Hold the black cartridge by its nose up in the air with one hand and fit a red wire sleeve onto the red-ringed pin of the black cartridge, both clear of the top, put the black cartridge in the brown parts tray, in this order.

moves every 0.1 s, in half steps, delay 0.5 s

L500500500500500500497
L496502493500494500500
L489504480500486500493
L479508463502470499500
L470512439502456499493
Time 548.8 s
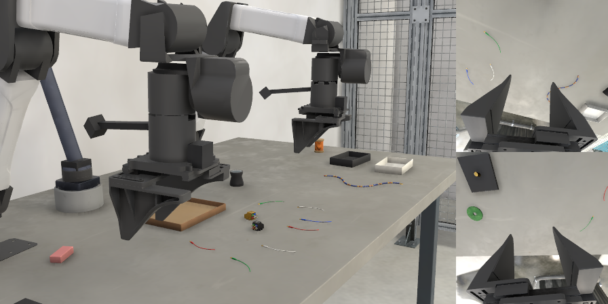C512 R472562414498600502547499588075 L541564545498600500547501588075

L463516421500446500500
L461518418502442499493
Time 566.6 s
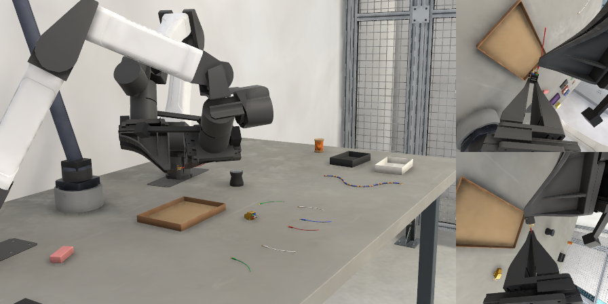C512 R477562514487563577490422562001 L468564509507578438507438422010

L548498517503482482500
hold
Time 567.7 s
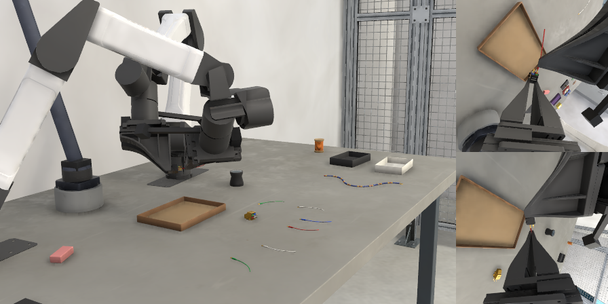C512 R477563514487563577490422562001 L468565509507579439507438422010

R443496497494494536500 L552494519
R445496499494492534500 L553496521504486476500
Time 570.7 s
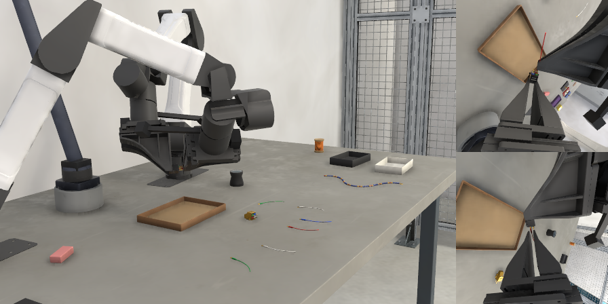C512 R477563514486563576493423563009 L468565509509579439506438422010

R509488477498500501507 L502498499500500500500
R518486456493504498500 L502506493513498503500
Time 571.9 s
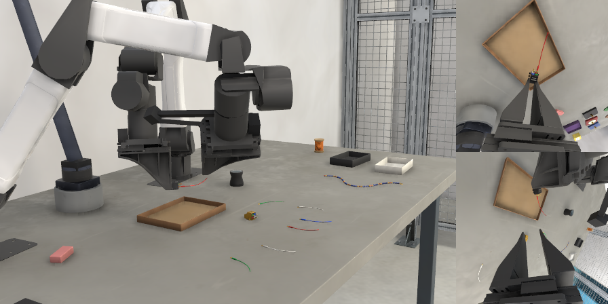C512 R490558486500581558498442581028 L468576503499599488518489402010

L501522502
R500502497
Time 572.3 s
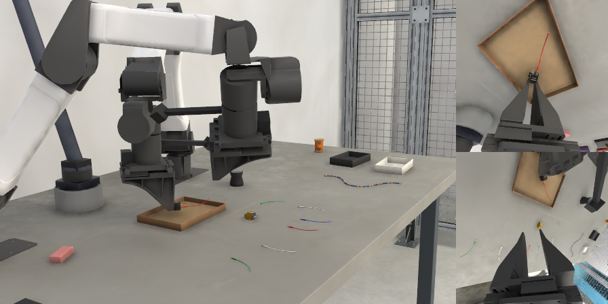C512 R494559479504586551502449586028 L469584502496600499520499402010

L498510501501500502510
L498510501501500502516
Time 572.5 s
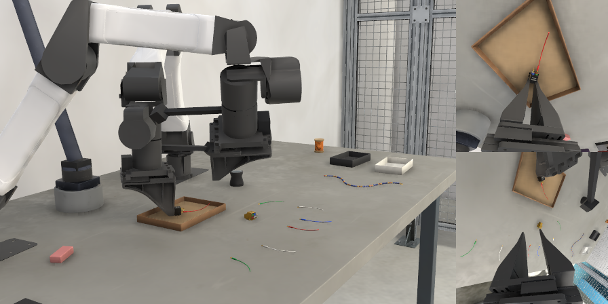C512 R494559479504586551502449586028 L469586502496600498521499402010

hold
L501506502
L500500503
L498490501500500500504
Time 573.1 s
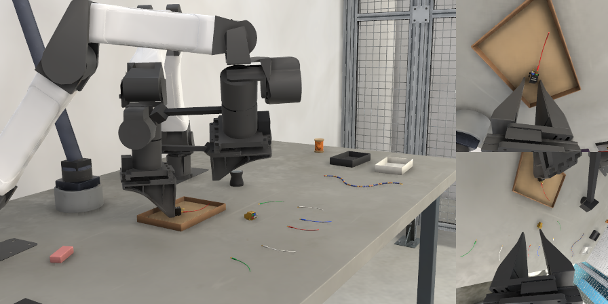C512 R494559479504586551502449586028 L469586502496600499521499402026

L496414495
L500410497
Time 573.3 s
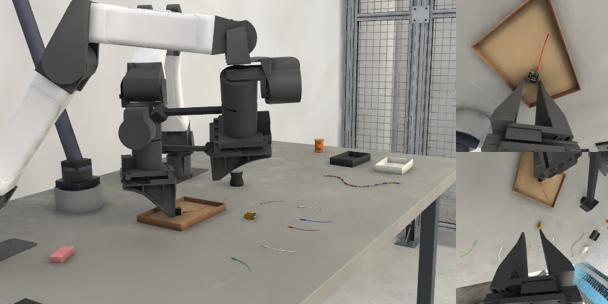C512 R494559479504586551502449586028 L469586502496600499521500402026

L501424502
L497446503
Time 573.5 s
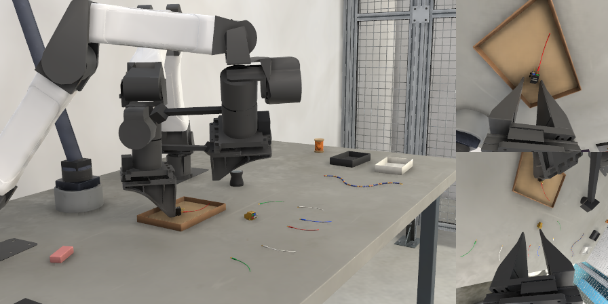C512 R494559479504586551502449586028 L469584503496600500521501402030

L497470503
hold
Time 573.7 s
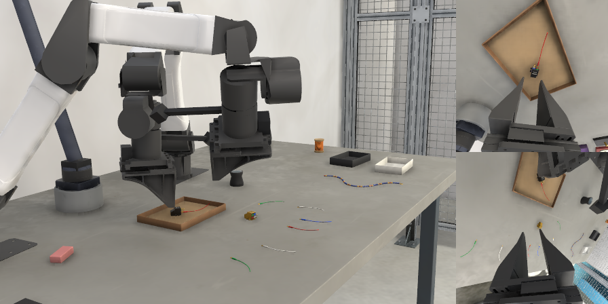C512 R494559479504586551502449586028 L468579502496600499520500402030

hold
hold
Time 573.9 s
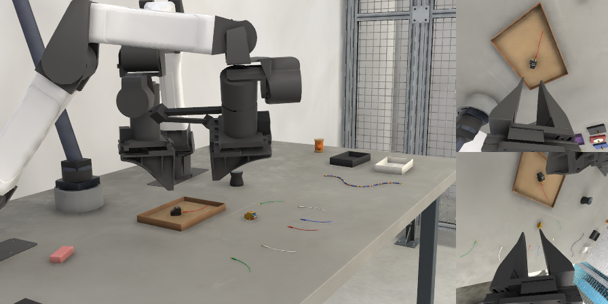C512 R494559479504586551502449586028 L469569502496600499521499402030

hold
hold
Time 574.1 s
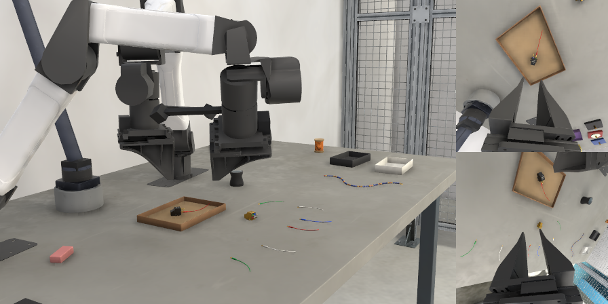C512 R494559479504586551502449586028 L469566502496600499521500402030

hold
hold
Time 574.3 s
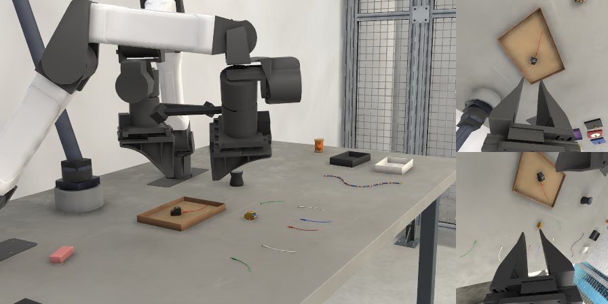C512 R494559479504586551502449586028 L469566502496600499521500402030

hold
hold
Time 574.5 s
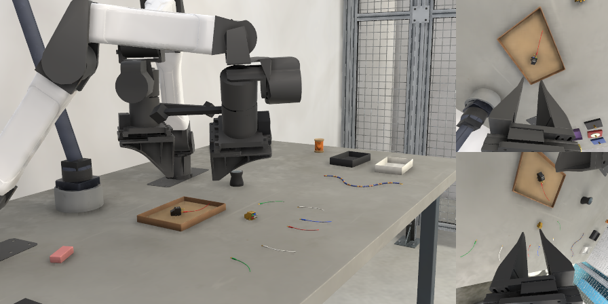C512 R494559479504586551502449586028 L469566502496600499521500402030

hold
hold
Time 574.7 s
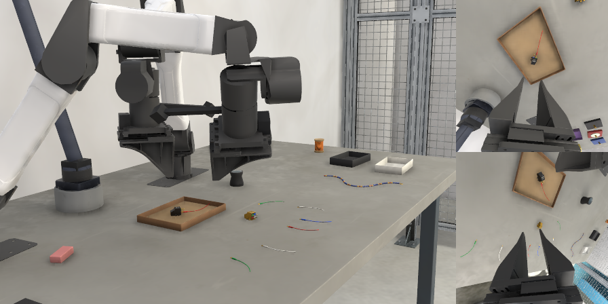C512 R494559479504586551502449586028 L469566502496600499521500402030

hold
hold
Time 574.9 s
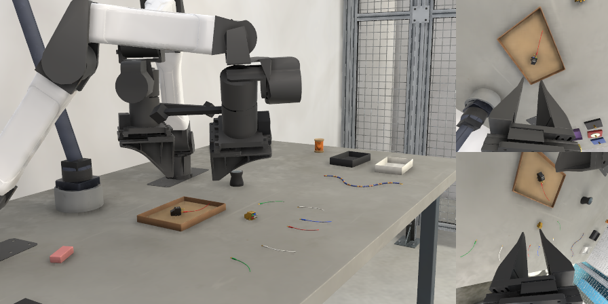C512 R494559479504586551502449586028 L469566502496600499521500402030

done
